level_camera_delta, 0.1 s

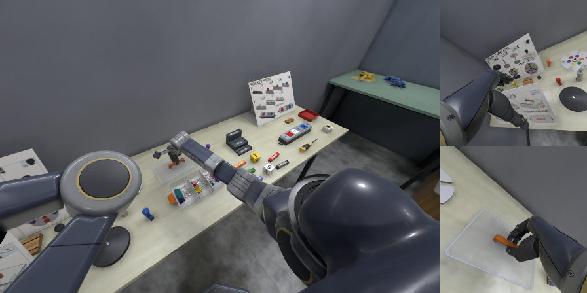R -232 628 564, 0 100 0, -58 0 81, 9, tips 15 34 125, 24 58 126, 6 58 126, -10 40 60, -21 39 55. L -490 294 64, -1 100 0, 81 0 -58, 96, tips 15 12 123, 21 -106 124, 4 -106 125, -13 -107 122, -28 -104 102. Base. Camera 668, 0 68 73, 100 0 0

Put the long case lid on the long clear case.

R501500500500500500491t501516495i498492497m500493497r500501497l500500498 L500500500 B500500500
